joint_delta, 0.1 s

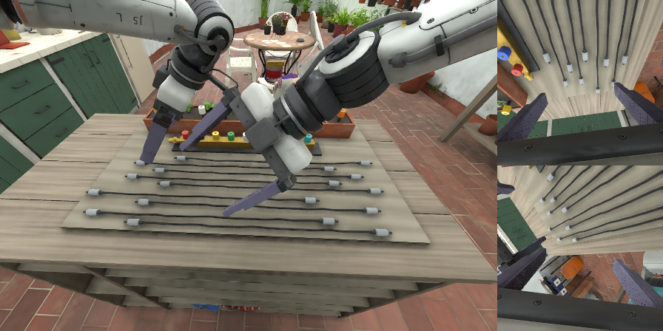R joints 146 17 -141 117 25 26 38, 370 70 178, -2 73 -68, -61 -55 -57, 128. L joints 122 12 -122 80 -75 103 -38, 504 208 165, 2 57 -82, -100 4 0, 128. Torso joints 323. Base. Head 0 46. Camera 150 1 434, 70 0 -72, 0 -100 0

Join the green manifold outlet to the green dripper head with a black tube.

R467527525466345606388500 L499501499501499499501500 T501 B500500500 E501500
